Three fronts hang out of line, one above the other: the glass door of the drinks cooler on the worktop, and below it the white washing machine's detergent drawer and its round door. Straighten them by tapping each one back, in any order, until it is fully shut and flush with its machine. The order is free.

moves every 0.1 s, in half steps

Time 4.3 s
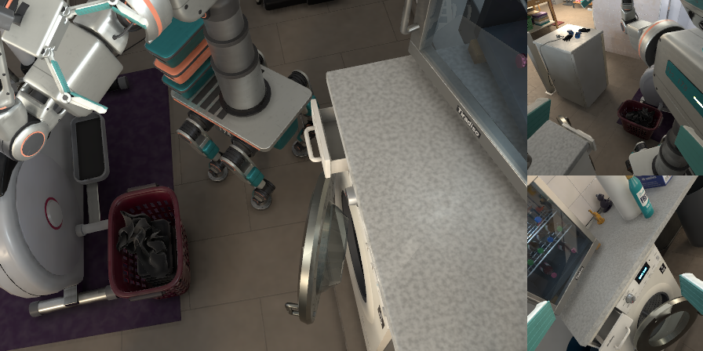C561 R423645379582548468448538423144e343692385 L526639501432548445449523583144e574684573

hold
hold
Re509500495
hold
Re517504489
Re520504487
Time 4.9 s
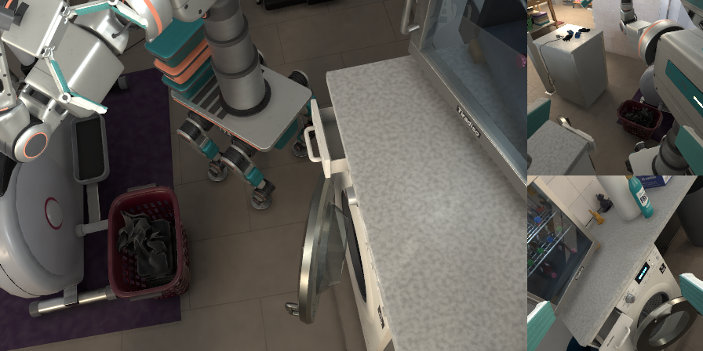C561 R423645379582548468448538423144e344692385 L526639501432548445449523583144e574684573

hold
Re522502487
hold
R510506503500498500460e526506486
R527518508498494502460
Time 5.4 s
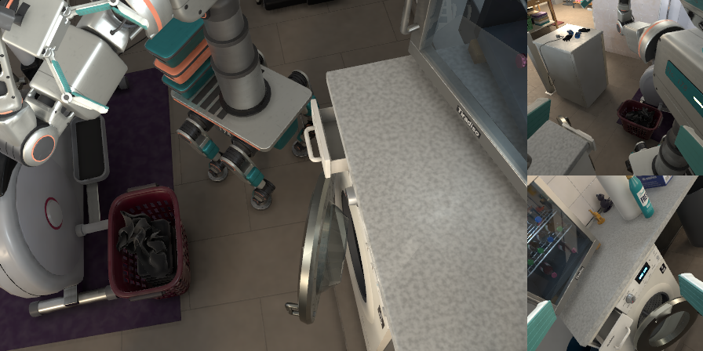C561 R424645380582548469449538423135e348693382 L526639501432548445449523583144e574684573

R553536515495490505460
R576552521493484507460
R593564527493480507460
R603570529493478507460
R608572531491476507460
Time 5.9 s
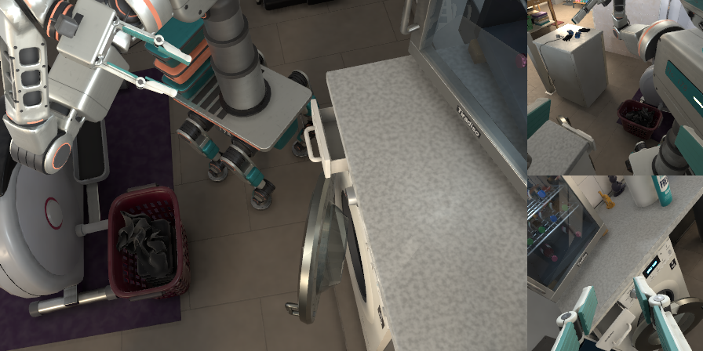C561 R441657384583551476457531415043e354698379 L526639501432548445449523583144e574684573

R610574532491476507460
R610574532491476505466e541530490
R610574532491476505500e545528487
R610572532491476505500e551522487
R610572532491476507500e556518484
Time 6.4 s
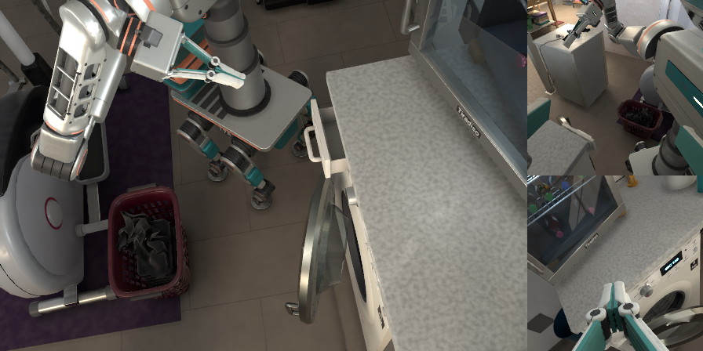C561 R465673391583555487471522407000e363703377 L526639501432548445449523583144e574684573

R610572532491476507500
R610572532491476507500
R610572530491476505500
R612572530491478505500
R612572530491478505500
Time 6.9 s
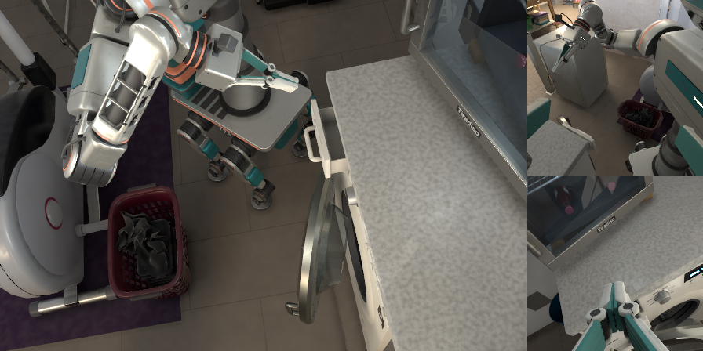C561 R489689397580559497486515402000e378707373 L526639501432548445449523583144e574684573

R612574530491478507500e597538500
R610574530491476507500e596538506
R610574530491478507500e595536510
R610572530491478505500e593530515
R612572530491478507500e591528517
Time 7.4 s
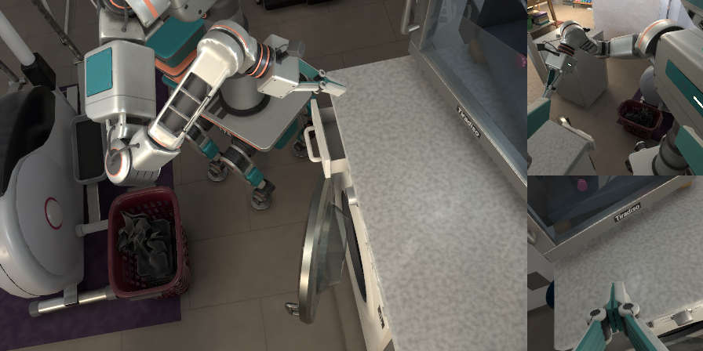C561 R513704404576564507502508400000e399714374 L526639501432548445449523583144e574684573

R612572530491478507500e592524521
R611572528491478507500e593522525
R609572528491478505500
R609566528491480505500
R604558531493484505500
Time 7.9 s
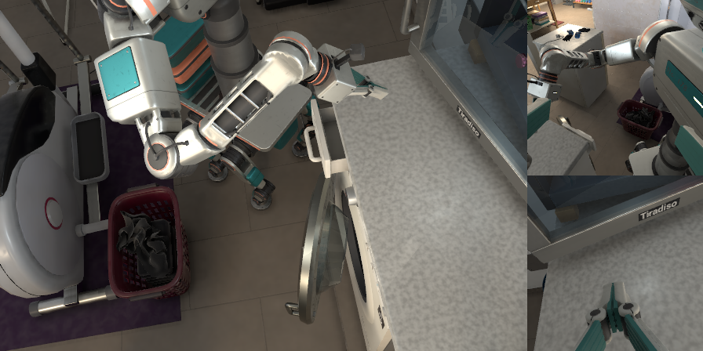C561 R536719410571569515519502402000e419718379 L526639501432548445449523583144e574684573

R597546530494488503500
R589534531496492503500
R581522529
R575512527
R571508526
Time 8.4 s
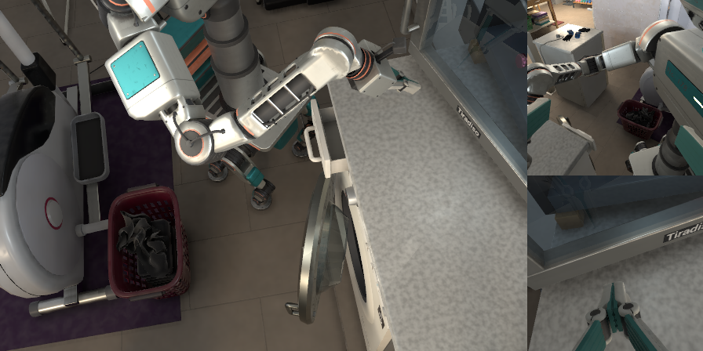C561 R555725417568571517524501403000e436717386 L526639501432548445449523583144e574684573

R567506527
R566506525e556498538
R564504523
R564502523
R564502523e546476528
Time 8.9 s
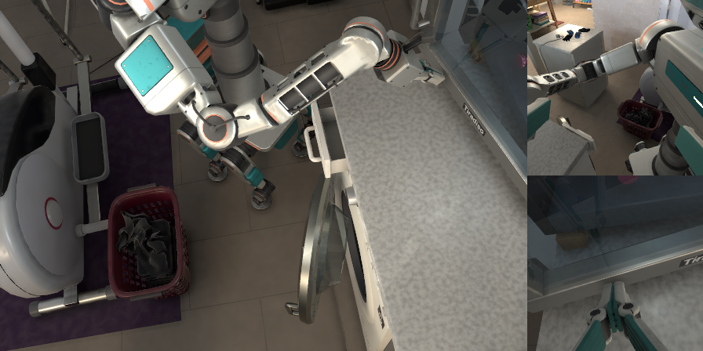C561 R569726422568571517523501403000e448716394 L526639501432548445449523583144e574684573

R562500521e544468524
R559498518
R555498514
R548500511
R538500509
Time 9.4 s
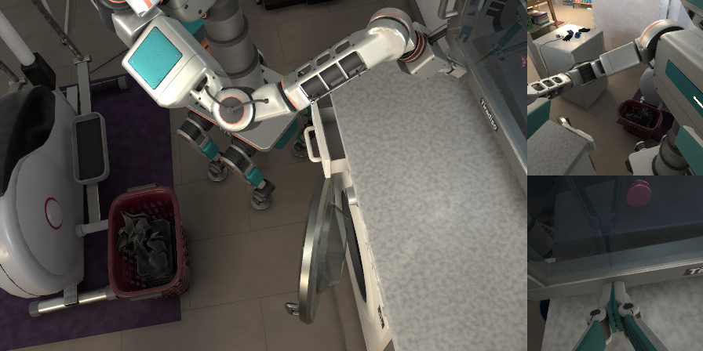C561 R581726426568571517523501403000e458710400 L526639501432548445449523583144e574684573

R525500506
hold
R504500499
hold
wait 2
R479500495498500500500
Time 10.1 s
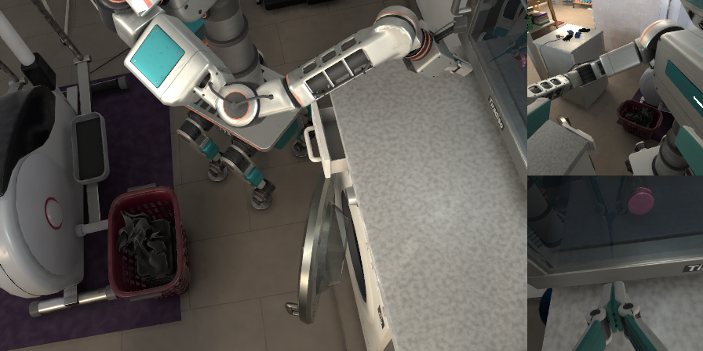C561 R583726426569571517523500403000e460709402 L526639501432548445449523583144e574684573

R452500491
R417500484498500502500
R392500479499500504500
R375500476499500506500
R369500475e404518435
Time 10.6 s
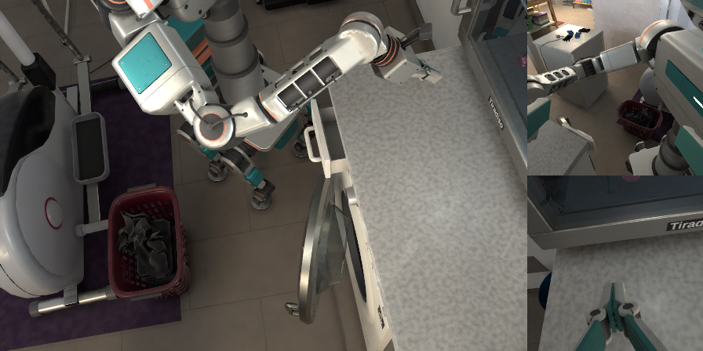C561 R563726422568572515523499403000e447712391 L526639501432548445449523583144e574684573

R365500473499498508500e400514440
R364500471499498508500
R363500474499498508500
R363500474499500508500
R363500474499500508500
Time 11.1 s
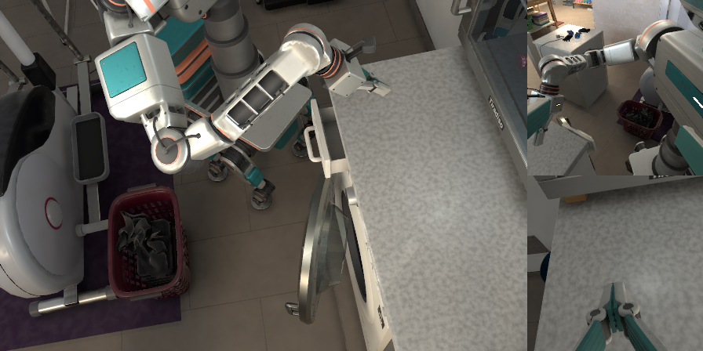C561 R534726417565575514523499403000e424714379 L526639501432548445449523583144e574684573

R365500473499498508500
R365500473499498508500
R363502474
R363506474499500508500
R367516475
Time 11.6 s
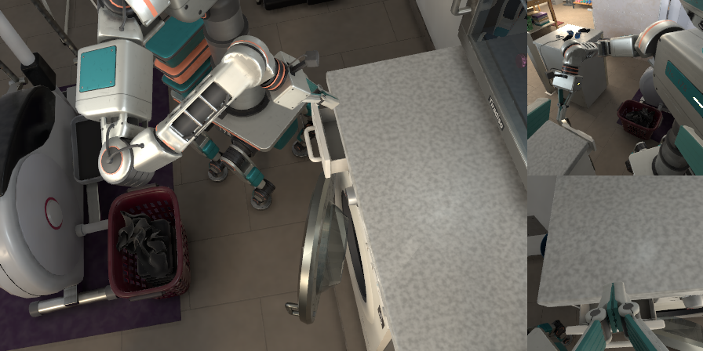C561 R505726411562578513523499403000e397712373 L526639501432548445449523583144e574684573

R377538476499498508500e361488506
R392564479
R417594484499498506500
R444616488501500506500
R471630492
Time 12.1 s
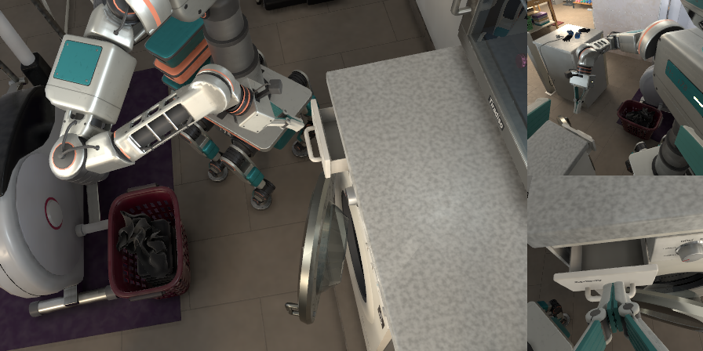C561 R486744408559580514523500403000e370711377 L526639501432548445449523583144e574684573

R487632496
R502620502498500502500
R517602504
R537570507
R555542506
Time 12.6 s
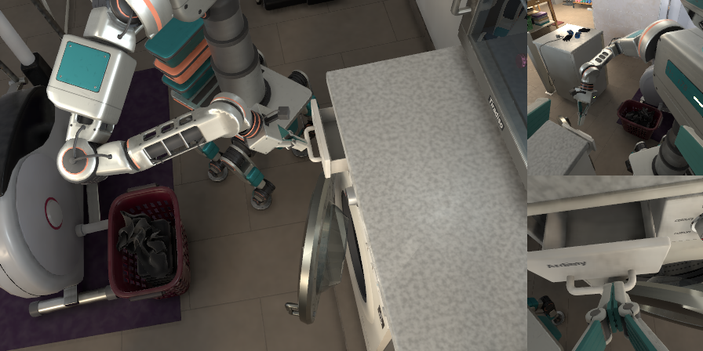C561 R489766408558581514523500403000e368720381 L526639501432548445449523583144e574684573

R564518507
R564506509
R560500509
R560498509
R560498509
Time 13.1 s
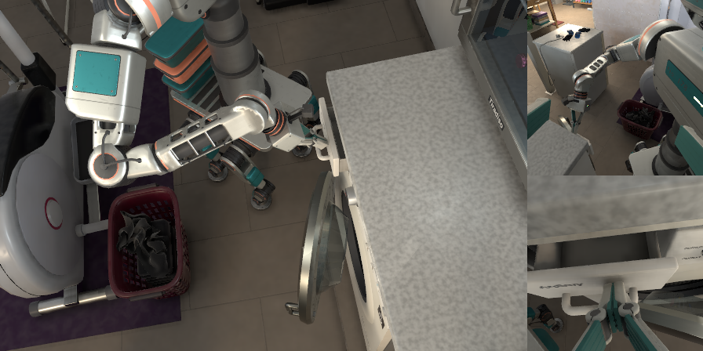C561 R502768410557581513523499403000e382727381 L526639501432548445449523583144e574684573

R556498508
R546498507
R533498505
R523498503
R519498503
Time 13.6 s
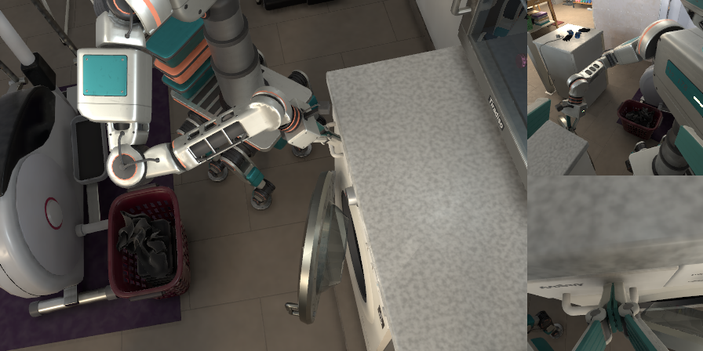C561 R510768411557581513523499403000e392730382 L526639501432548445449523583144e574684573

hold
hold
hold
hold
R489496492
R465494479500502498500
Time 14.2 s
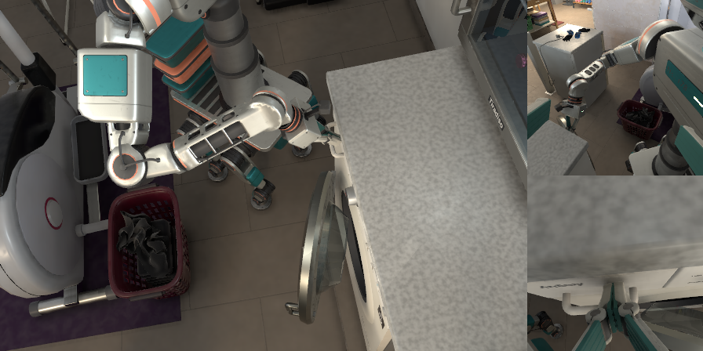C561 R509767410557581513523499403000e392730382 L526639501432548445449523583144e574684573

R431494458500506498500
R403496444502508498500
R391504431502510498500
R390516425502510498500
R399534420500512498500
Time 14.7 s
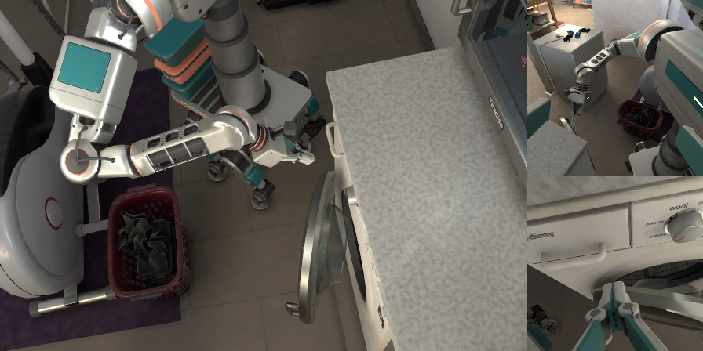C561 R489768397559580510517499401000e369721381 L526639501432548445449523583144e574684573

R409552416500514498500
R421570415500516498500
R433582413502518498500
R445594415502518498500
R453600416500518498500
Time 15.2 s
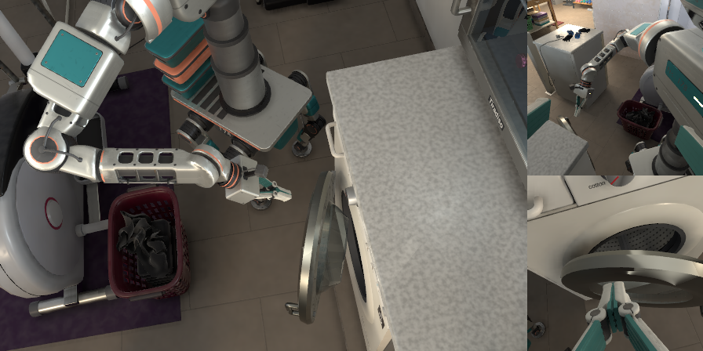C561 R473784379562579503505500400000e352711384 L526639501432548445449523583144e574684573

R458604417500518498500
R460604419500518498500
R460604419500518498500
R466600420500518498500
R487588425500516498500
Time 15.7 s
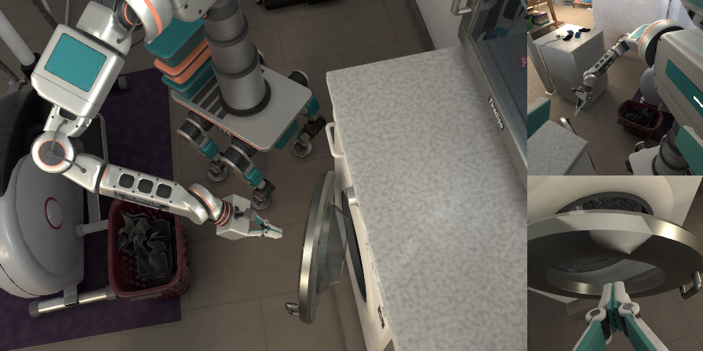C561 R465807361563578496492501400000e351718387 L526639501432548445449523583144e574684573

R514570433498512498500
R541546446
R556528457498504500500
R565512464
R570506469
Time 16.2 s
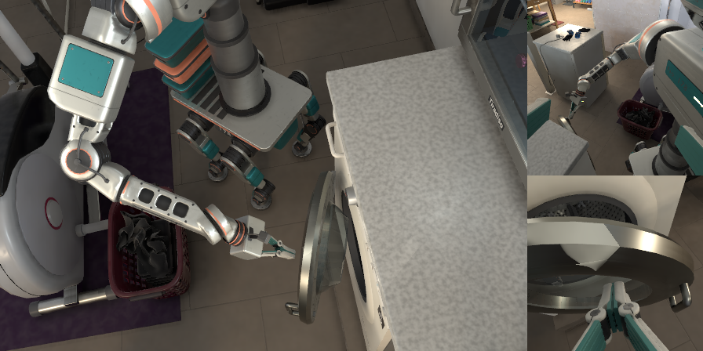C561 R475815350563577493488501401000e362729389 L526639501432548445449523583144e574684573

R571504475
R572502479
R572500481
R573500485
R573498487
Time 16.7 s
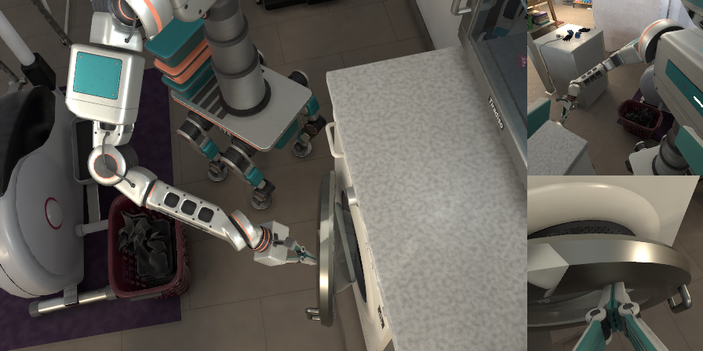C561 R490815346563577492487500401000e377735388 L526639501432548445449523583144e574684573

R573498489
R570498494
R564498495
R550500499
R536500499
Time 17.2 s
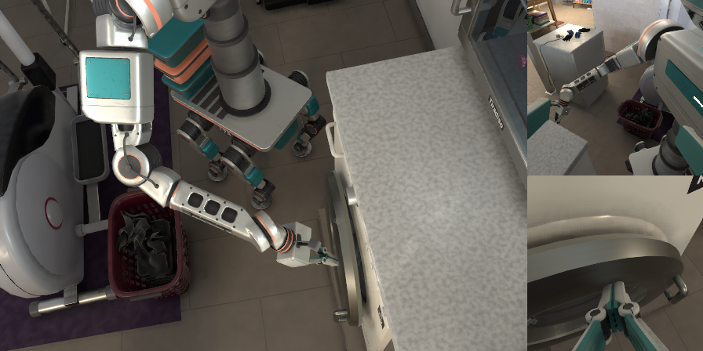C561 R503815345563577492487500401000e391738388 L526639501432548445449523583144e574684573

R520500501
R508500499
hold
hold
R484494500
R465486499500500500540
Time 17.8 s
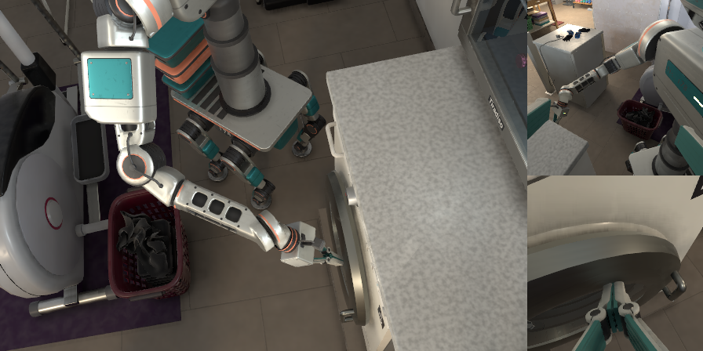C561 R505815345563577492487500401000e393738388 L526639501432548445449523583144e574684573

R437476499500500500540
R419468498500500500540
R403464500500500500540
R397462499502500500540
R401462500502500500540
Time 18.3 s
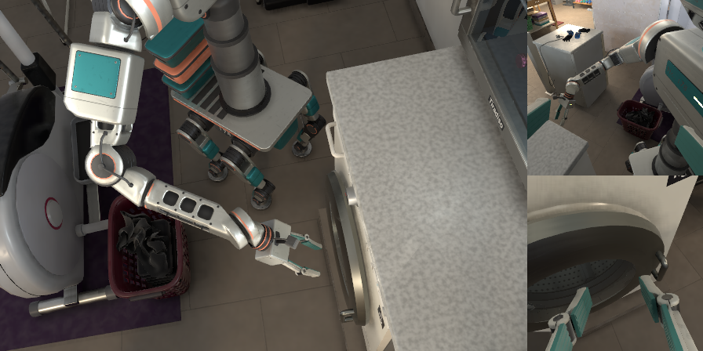C561 R488808345563577491487500401074e374732386 L526639501432548445449523583144e574684573

R409466499502498500540
R429472500500498500540
R449482499500498500536
R474490500
R490496499502500500500
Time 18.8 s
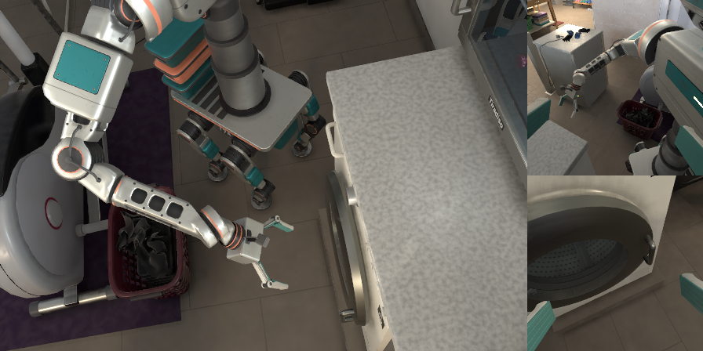C561 R473803345563577492487500401144e361723385 L526639501432548445449523583144e574684573

hold
hold
R500500500
hold
hold
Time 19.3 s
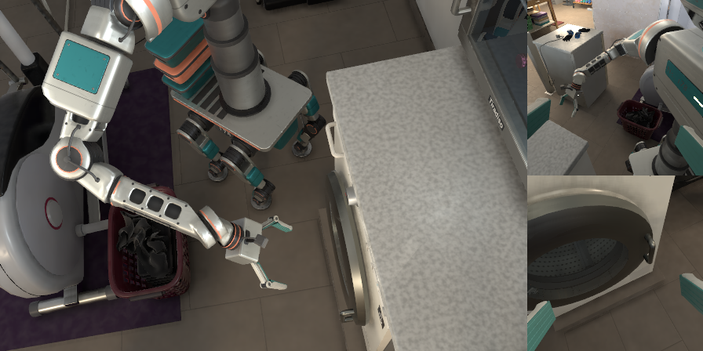C561 R473803345563577492487500401144e361723385 L526639501432548445449523583144e574684573

hold
hold
hold
hold
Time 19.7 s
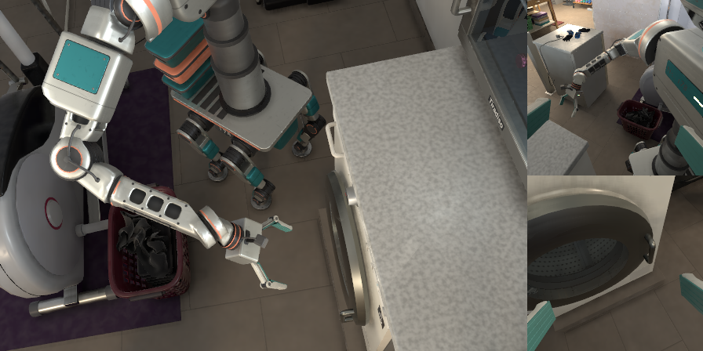C561 R473803345563577492487500401144e361723385 L526639501432548445449523583144e574684573

hold
hold
hold
hold
hold
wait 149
done
